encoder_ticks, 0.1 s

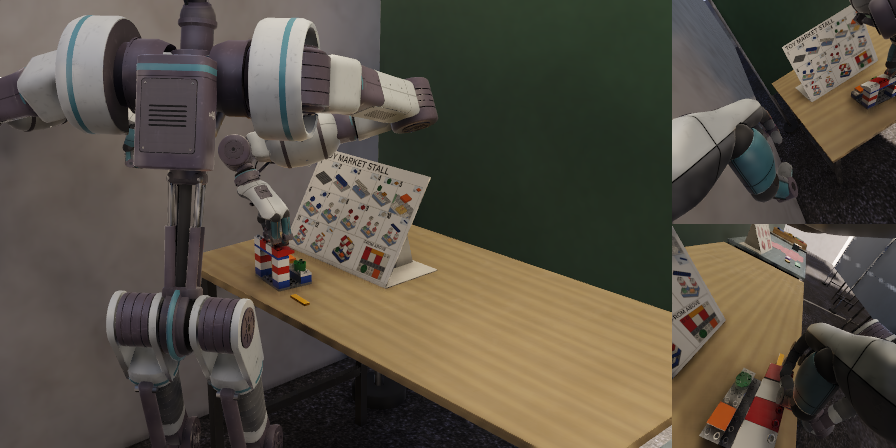R joints 92 27 -110 124 92 -100 -118, 353 -86 112, 10 -8 -99, -75 -66 -3, 0, tips 24 48 131, 29 62 134, 9 56 78. L joints 46 72 -34 117 88 -61 -12, 561 315 241, -11 -6 -99, -68 73 3, 23, tips 24 -28 133, 25 -88 135, 8 -55 93. Torso joints 523. Base. Camera -1552 -538 826, 94 15 -32, 16 -99 0
3098,2355,797,3460,3092,915,711,0,24,48,131,29,62,134,9,56,78,2567,2869,1661,3385,3049,1359,1916,23,24,-28,133,25,-88,135,8,-55,93,523,0,0,2048

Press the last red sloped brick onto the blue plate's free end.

3104,2355,805,3467,3107,907,716,0,25,56,129,30,54,130,9,55,79,2565,2868,1660,3383,3049,1360,1915,23,24,-28,133,25,-88,135,8,-55,92,523,0,0,2048
